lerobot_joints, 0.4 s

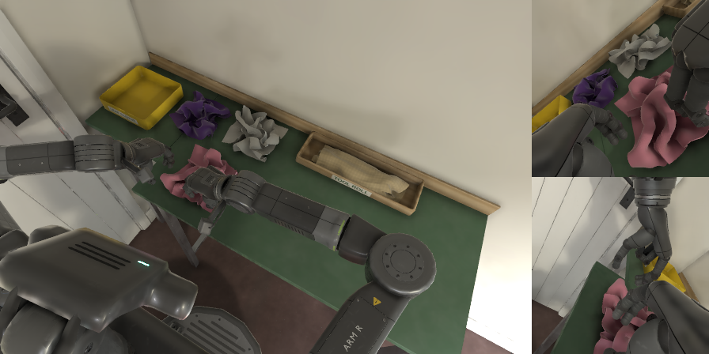R joints 110 16 -100 107 87 -32 14, 401 149 58, 2 20 -98, 13 97 20, 36, tips 15 21 124, 24 72 125, 6 72 125, -10 40 66, -21 39 60. L joints 89 81 -69 140 65 -79 60, 408 286 69, 0 0 -100, -100 -1 0, 46, tips 15 -16 124, 24 -77 125, 7 -78 125, -10 -40 66, -22 -39 60. Torso joints 176. Base. Camera 146 -154 775, 47 23 -85, 49 -87 4
{"right_j1.pos": 109.9, "right_j2.pos": 15.8, "right_j3.pos": -100.4, "right_j4.pos": 107.1, "right_j5.pos": 86.7, "right_j6.pos": -31.8, "right_j7.pos": 14.0, "right_grip.pos": 38, "right_thumb_x.pos": 14.8, "right_thumb_y.pos": 21.0, "right_thumb_z.pos": 124.2, "right_index_x.pos": 23.6, "right_index_y.pos": 72.1, "right_index_z.pos": 125.2, "right_middle_x.pos": 6.4, "right_middle_y.pos": 72.4, "right_middle_z.pos": 125.1, "right_ring_x.pos": -10.3, "right_ring_y.pos": 40.1, "right_ring_z.pos": 66.3, "right_little_x.pos": -21.4, "right_little_y.pos": 39.1, "right_little_z.pos": 59.5, "left_j1.pos": 89.2, "left_j2.pos": 81.0, "left_j3.pos": -68.9, "left_j4.pos": 139.6, "left_j5.pos": 65.1, "left_j6.pos": -78.9, "left_j7.pos": 60.4, "left_grip.pos": 48, "left_thumb_x.pos": 14.9, "left_thumb_y.pos": -16.1, "left_thumb_z.pos": 124.1, "left_index_x.pos": 23.8, "left_index_y.pos": -77.2, "left_index_z.pos": 125.2, "left_middle_x.pos": 6.5, "left_middle_y.pos": -77.6, "left_middle_z.pos": 125.0, "left_ring_x.pos": -9.7, "left_ring_y.pos": -40.2, "left_ring_z.pos": 66.3, "left_little_x.pos": -21.6, "left_little_y.pos": -39.1, "left_little_z.pos": 59.7, "t1.pos": 176.1, "forward.pos": 0.0, "left.pos": 0.0, "turn_left.pos": 0.0}

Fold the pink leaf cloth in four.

{"right_j1.pos": 106.7, "right_j2.pos": 15.3, "right_j3.pos": -99.3, "right_j4.pos": 104.5, "right_j5.pos": 92.9, "right_j6.pos": -30.4, "right_j7.pos": 1.4, "right_grip.pos": 38, "right_thumb_x.pos": 14.9, "right_thumb_y.pos": 20.9, "right_thumb_z.pos": 124.2, "right_index_x.pos": 23.6, "right_index_y.pos": 72.2, "right_index_z.pos": 125.7, "right_middle_x.pos": 6.3, "right_middle_y.pos": 72.4, "right_middle_z.pos": 124.7, "right_ring_x.pos": -10.4, "right_ring_y.pos": 40.1, "right_ring_z.pos": 66.5, "right_little_x.pos": -21.2, "right_little_y.pos": 39.1, "right_little_z.pos": 59.2, "left_j1.pos": 88.6, "left_j2.pos": 77.8, "left_j3.pos": -69.4, "left_j4.pos": 140.6, "left_j5.pos": 61.0, "left_j6.pos": -84.5, "left_j7.pos": 69.7, "left_grip.pos": 48, "left_thumb_x.pos": 15.0, "left_thumb_y.pos": -15.8, "left_thumb_z.pos": 124.1, "left_index_x.pos": 23.7, "left_index_y.pos": -77.3, "left_index_z.pos": 125.1, "left_middle_x.pos": 6.5, "left_middle_y.pos": -77.7, "left_middle_z.pos": 125.0, "left_ring_x.pos": -9.6, "left_ring_y.pos": -40.3, "left_ring_z.pos": 66.6, "left_little_x.pos": -21.3, "left_little_y.pos": -39.1, "left_little_z.pos": 59.3, "t1.pos": 174.3, "forward.pos": 0.0, "left.pos": -0.2, "turn_left.pos": 0.0}
